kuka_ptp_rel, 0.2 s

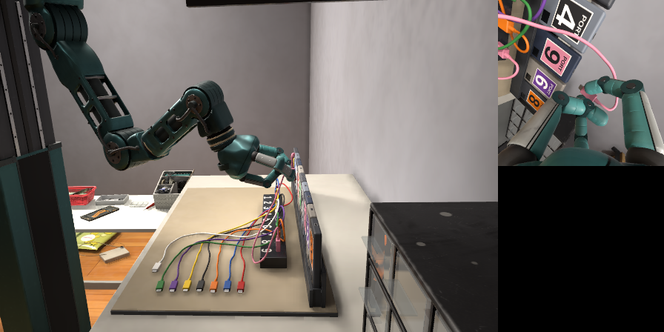R joints 18 29 96 11 -105 -24, 658 -100 187, 87 16 -46, 45 8 89, 23, tips 0 28 106, 13 7 139, -14 8 139. Torso joints 731. Base. Camera 759 -858 436, -23 93 -27, 97 24 -3

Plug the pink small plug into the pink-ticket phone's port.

PTP_REL {A1 -0.11, A2 0.26, A3 0.13, A4 -0.25, A5 -0.64, A6 0.15}
GRIP(7.9)
